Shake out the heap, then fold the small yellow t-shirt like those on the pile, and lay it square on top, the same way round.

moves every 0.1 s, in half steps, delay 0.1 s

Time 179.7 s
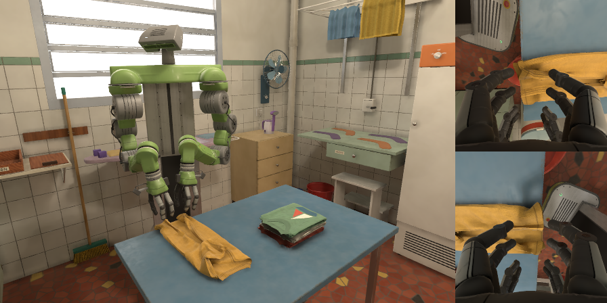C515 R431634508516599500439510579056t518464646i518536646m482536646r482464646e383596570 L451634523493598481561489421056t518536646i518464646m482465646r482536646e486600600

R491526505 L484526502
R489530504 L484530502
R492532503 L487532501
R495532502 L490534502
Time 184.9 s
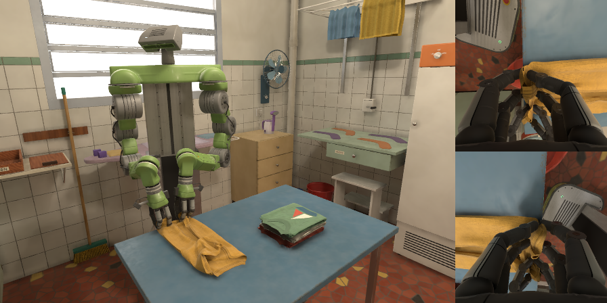C515 R430647507516599500440510579000t518506643i518521646m482509647r482492647e383602571 L449647522492598482561490421000t518499640i518484646m482492648r482507648e486604600

R505482493 L508482492e496504494
R508470492t500521484i500457474m500456467r500543467 L509468491i500542473
R507462494i500456474m500455467 L508462492
R508456492498500499500 L509456491
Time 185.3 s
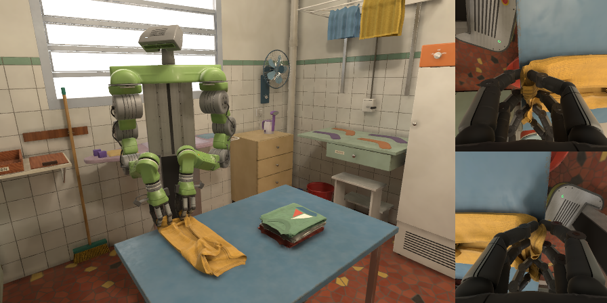C515 R432642505516599500439510579000t518505643i518521646m482509647r482492647e383600569 L450642520492598481561490421000t518500641i518485646m482492648r482507648e485604599

R510452487 L511454490
R514450482 L514450484499500497500
R518450479499500497500 L516450479
R515458480 L516456479499500497500
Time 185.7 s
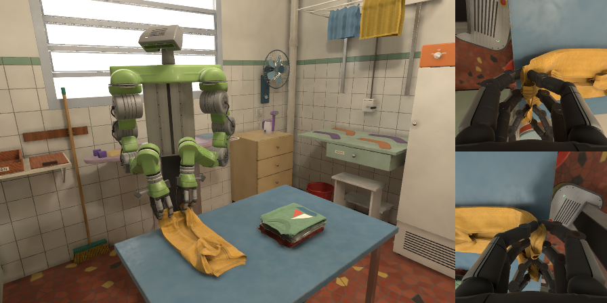C515 R434632502517599498440511579000t518505643i518520646m482509647r482492648e386596565 L453632517493598481560489421000t518500641i518485646m482492648r482507648e483601594

R511468485498500499500 L511468485498500499500
R506482492 L505484493
L503494499
hold
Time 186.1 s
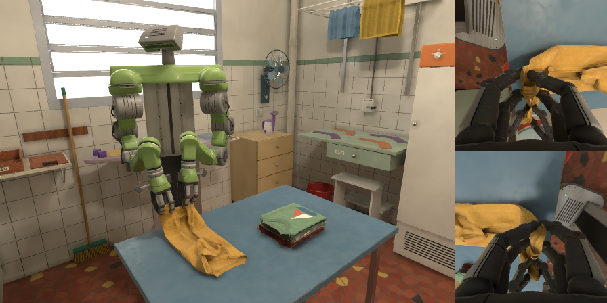C515 R436627499517599498440512579000t518505643i518520646m482509647r482492648e388594562 L455628514494598480560488421000t518500641i518485646m482492648r482507648e482599592

hold
hold
R502498501 L500498500
R506490496 L504490495
R512480488 L512480488
